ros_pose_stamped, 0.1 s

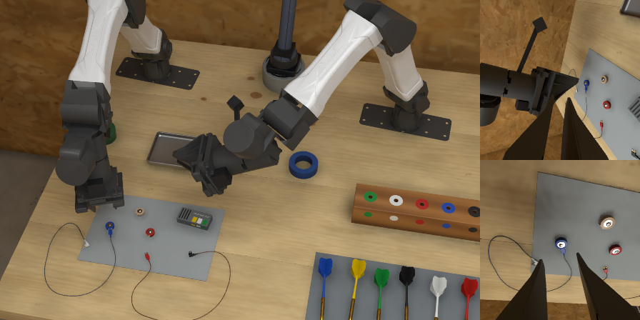R 498 -233 57, 26 12 -96, -47 88 -2, 38. L 419 -93 160, 20 -89 -40, -2 41 -91, 15. Camera 1205 297 1172, -61 -21 -76, -29 96 -3
right_pose: {position: {x: 0.4985, y: -0.2329, z: 0.0571}, orientation: {x: -0.241, y: 0.960, z: 0.026, w: 0.143}}
right_gripper: {position: 0.0380}
left_pose: {position: {x: 0.4186, y: -0.0927, z: 0.1604}, orientation: {x: -0.065, y: 0.835, z: -0.541, w: 0.079}}
left_gripper: {position: 0.0149}

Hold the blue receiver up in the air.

right_pose: {position: {x: 0.5004, y: -0.2316, z: 0.0537}, orientation: {x: -0.241, y: 0.960, z: 0.026, w: 0.143}}
left_pose: {position: {x: 0.4182, y: -0.0988, z: 0.1612}, orientation: {x: -0.067, y: 0.829, z: -0.549, w: 0.080}}
left_gripper: {position: 0.0150}
